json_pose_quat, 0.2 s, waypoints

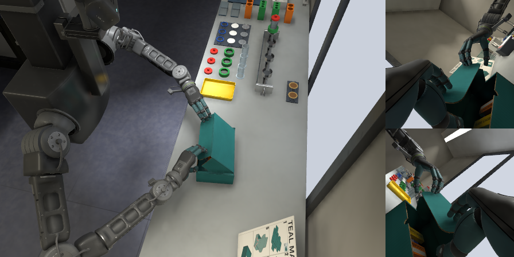R 452 -59 160, 50 54 -68, 13 73 68, 58, tips 15 11 124, 21 84 125, 4 84 125, -12 87 121. L 440 145 164, 57 -48 -67, -23 69 -69, 58, tips 15 -10 124, 21 -83 125, 4 -84 126, -12 -85 121. Base. Camera 556 -632 1178, -12 57 -81, 98 17 -2
{"right": {"position": [0.452, -0.059, 0.160], "rotation": [0.217, 0.152, 0.903, 0.338], "gripper": 0.058, "thumb": [0.015, 0.011, 0.124], "index": [0.021, 0.084, 0.125], "middle": [0.004, 0.084, 0.125], "ring": [-0.012, 0.087, 0.121]}, "left": {"position": [0.440, 0.145, 0.164], "rotation": [0.240, -0.221, 0.886, -0.329], "gripper": 0.058, "thumb": [0.015, -0.010, 0.124], "index": [0.021, -0.083, 0.125], "middle": [0.004, -0.084, 0.126], "ring": [-0.012, -0.085, 0.121]}, "base": [0.000, 0.000, 0.000]}

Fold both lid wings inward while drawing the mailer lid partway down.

{"right": {"rotation": [0.216, 0.153, 0.904, 0.337], "gripper": 0.060, "thumb": [0.015, 0.010, 0.124], "ring": [-0.013, 0.080, 0.121]}, "left": {"position": [0.441, 0.146, 0.163], "rotation": [0.238, -0.221, 0.889, -0.323], "gripper": 0.060, "thumb": [0.015, -0.009, 0.124], "index": [0.021, -0.084, 0.125], "ring": [-0.012, -0.079, 0.121]}}
